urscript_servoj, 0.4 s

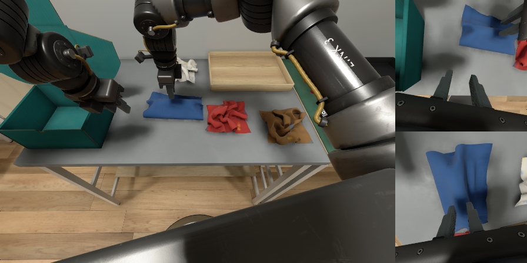R joints 110 -3 -117 71 -69 24 88, 601 -36 94, 7 -2 -100, 97 -24 7, 22. L joints 119 28 -105 125 -65 2 -12, 491 123 163, 29 -21 -93, -36 -93 9, 34. Torso joints 629. Base. Head -14 55. Camera 120 -17 514, 56 -14 -82, -24 -97 0
servoj([1.9152, -0.0455, -2.0427, 1.2418, -1.2104, 0.4102, 1.5410]) # right
rq_move(204) # right
servoj([2.0731, 0.4853, -1.8273, 2.1735, -1.1300, 0.0334, -0.2134]) # left
rq_move(176) # left
set_torso([0.629])
set_base([0.000, 0.000, 0.0000])
set_head([-0.2435, 0.9610])

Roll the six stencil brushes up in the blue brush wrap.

servoj([1.9415, 0.0257, -2.0678, 1.3334, -1.1475, 0.3808, 1.3259]) # right
rq_move(176) # right
servoj([2.0491, 0.4272, -1.8390, 2.1087, -1.1338, -0.0077, -0.2446]) # left
